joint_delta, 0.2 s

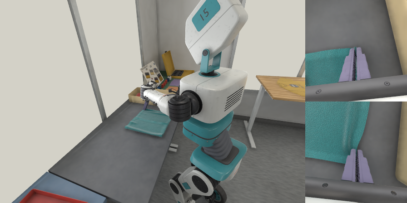R joints 81 42 -102 124 -124 67 63, 418 -101 18, 31 18 -93, 45 -89 -3, 4. L joints 83 -8 -104 41 73 -73 79, 641 16 18, 33 18 -93, 41 -91 -3, 4. Torso joints 323. Base. Camera -271 631 676, 69 -54 -47, -64 -77 -6

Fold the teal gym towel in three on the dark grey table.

R508490488501500496514501 L501513500519499498509499 T499 B500500500
